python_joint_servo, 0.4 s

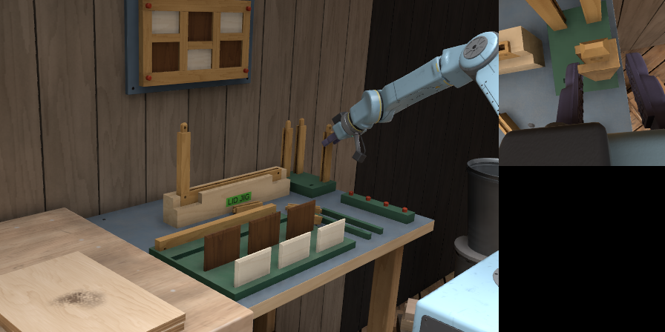R joints 48 62 39 74 -26 10 -22, 762 -300 133, 76 1 -65, 1 -100 0, 36. Torso joints 587. Base. Camera -202 987 511, 67 -68 -28, -70 -71 5
arm.servo_j([0.842, 1.087, 0.679, 1.289, -0.449, 0.171, -0.387])
arm.gripper.move(0.036)
torso.move(0.587)
base.move(0.000, 0.000, 0.000)

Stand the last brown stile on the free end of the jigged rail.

arm.servo_j([0.824, 1.120, 0.681, 1.231, -0.458, 0.196, -0.401])
